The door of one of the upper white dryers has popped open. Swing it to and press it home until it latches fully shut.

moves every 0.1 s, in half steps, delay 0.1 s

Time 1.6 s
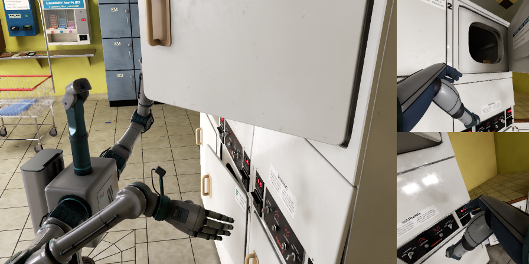C524 R509655463561552560573493431093t515490622i521603619m504605623r487605619l472601598e389679437 L490600600543550425421561495093t515510622i521397619m504395623r487394619l472398598e433670673

hold
R495492503499498498500
R485480510497496495500
R472462519493490490500
R457442530487484485500
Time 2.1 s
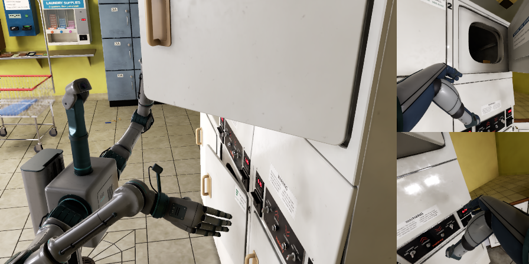C524 R508653464561552560573491433093t515490622i521603619m504605623r487605619l472601598e389680437 L490600600543550425421561495093t515510622i521397619m504395623r487394619l472398598e433670673

R449428536485482481500
R447420539486480480500
R447420542486480480500e503498500
R447416542485480479500
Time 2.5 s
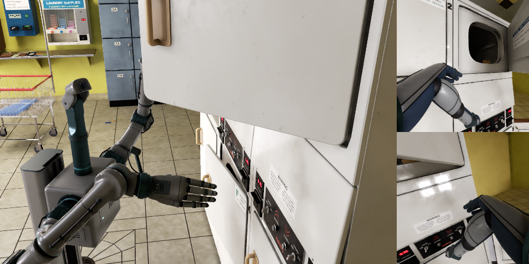C524 R498638472560550563579475444093t515490622i521603619m504605623r487605619l472601598e386679437 L490600600543550425421561495093t515510622i521397619m504395623r487394619l472398598e433670673

R450420540485480481500
R449414543485480481500
R451416544486482480500e515474507
R453416545486482480500
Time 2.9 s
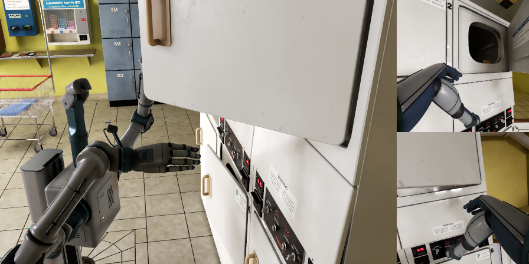C524 R486620481558549565581457460093t515490622i521603619m504605623r487605619l472602598e387676438 L490600600543550425421561495093t515510622i521397619m504395623r487394619l472398598e433670673

R459418546486480480500
R460418548486480480500
R468422552486480480500
R477430555486480480500
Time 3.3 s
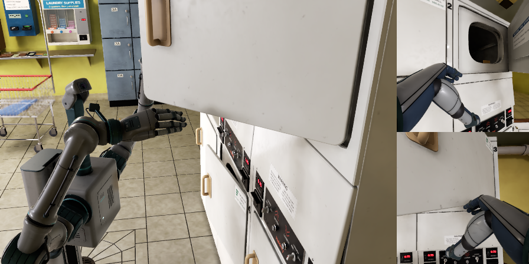C524 R475599493555548568578440480093t515490622i521603619m504605623r487605619l472602598e391668440 L490600600543550425421561495093t515510622i521397619m504395623r487394619l472398598e433670673

R494448551486482480500
R512470545486484480500
R527490545485496481500
R538502551480512482500
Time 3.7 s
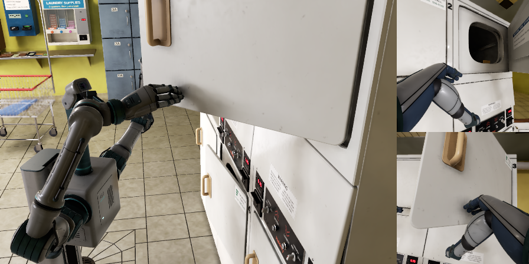C524 R475590504553548569570428496093t515490622i521603619m504605623r487605619l472602598e396660444 L490600600543550425421561495093t515510622i521397619m504395623r487394619l472398598e433670673

R553508568479520483500
R566508581480522485500
R576508584482522485500
R582508579484520487500
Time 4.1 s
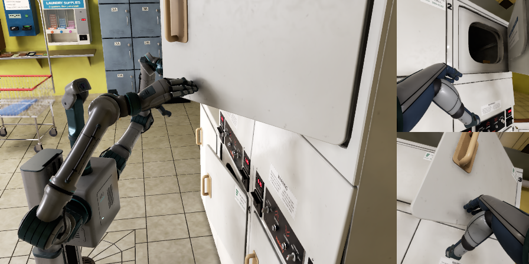C524 R488591518568550553560420499093t515490622i521604619m504605623r487605619l472602598e401654449 L489600600543550425421561495093t515510622i521397619m504395623r487394619l472398598e433670673

R585508572484518487500
R589506567485518489500
R592506562486516488500
R596506560486516488500
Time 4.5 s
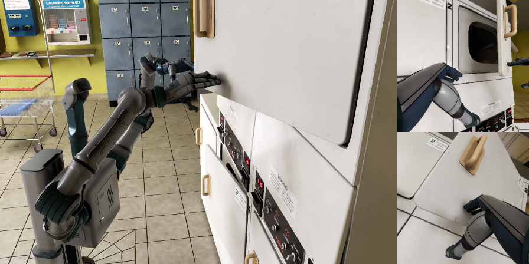C524 R507592533579549536553415501093t515490622i521604619m504605623r487605619l472602598e409643461 L489600600543550425421561495093t515510622i521397619m504395623r487394619l472398598e433670673

R597506552488514489500
R598504546489514491500
R595504538491512491500
R588504531491512491500
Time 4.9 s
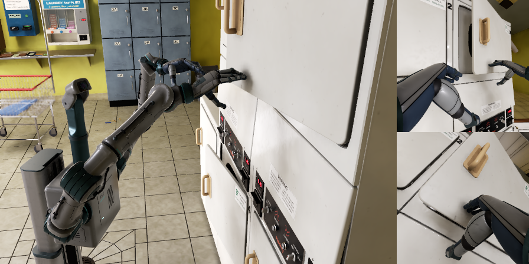C524 R528593544586546523546412504093t515490622i521604619m504605623r487605619l472602598e420637477 L490600600543550425421561495093t515510622i521397619m504395623r487394619l472398598e433670673

R575502523491510491500
R563502517493510493500
R551500511497506495500
R539500507
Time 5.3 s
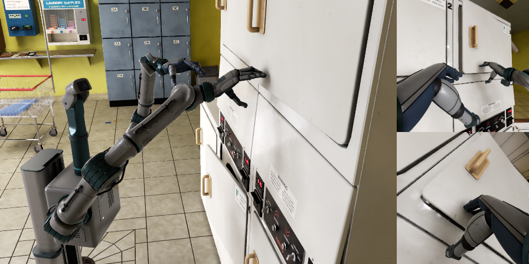C524 R544594549589543514542410507093t515490622i521604619m504605623r487605619l472602598e430638491 L490600600543550425421561495093t515510622i521397619m504395623r487394619l472398598e433670673

R532502504
R535502505
R538504505m500504500
R539508507m499507499
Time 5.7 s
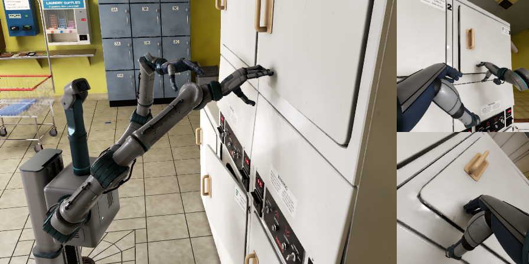C524 R549593550590541514541409506093t515490622i521604619m504600623r487605619l472602598e435640498 L489600600543550425421561495093t515510622i521397619m504395623r487394619l472398598e433670673

R529508504m499508499
R521512502m500511499
Rm500514498
R518516502499500506500m500516498
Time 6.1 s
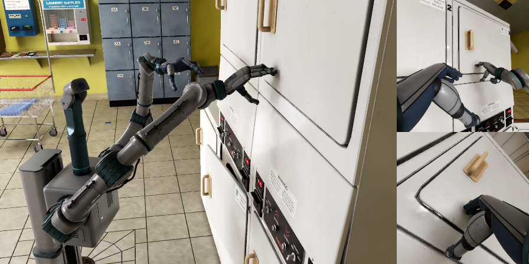C524 R552592550591540514540408506093t515490622i521604619m504596624r487605619l472602598e438642503 L488600600543550425421561495093t515510622i521397619m504395623r487394619l472398598e433670673

R518516502m500518497
Rm500520496
R510516500m500522496
R498518497m500523495
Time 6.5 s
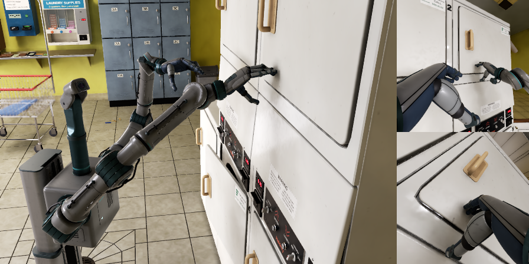C524 R552592550591540514540408506093t515490622i521604619m504597624r487605619l472602598e438642503 L488600600543550425421561495093t515510622i521397619m504395623r487394619l472398598e433670673

R474516494m500522495
R445514487499500508500m500517495
R418510484499500508500m500495501
R404506482500500510500m500487504
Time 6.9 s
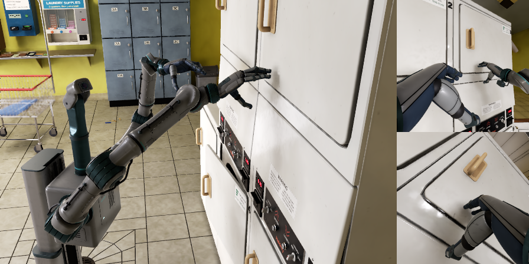C524 R544595549589543514543410506093t515490622i521604619m504620619r487605619l472602598e432638494 L490601600543550425421560495093t515510622i521397619m504395623r487394619l472398598e433670673

R410510483498500514500m500487504
R422512486497500517500m500493502
R437510490498498514500
R454504493498498511500
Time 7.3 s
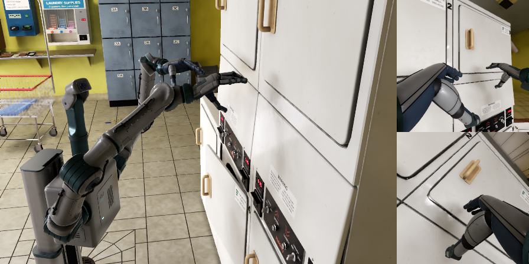C524 R527597546586550513549413507093t515490622i521604619m504607623r487605619l472602598e419634482 L490600600543550425421561495093t515510622i521397619m504395623r487394619l472398598e433670673

R474500494m500499500
hold
R500502500
hold
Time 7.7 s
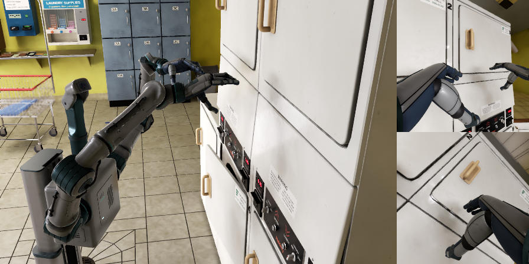C524 R520598545583554513553416508093t515490622i521604619m504605623r487605619l472602598e415634479 L490600600543550425421561495093t515510622i521397619m504395623r487394619l472398598e433670673

hold
hold
hold
hold
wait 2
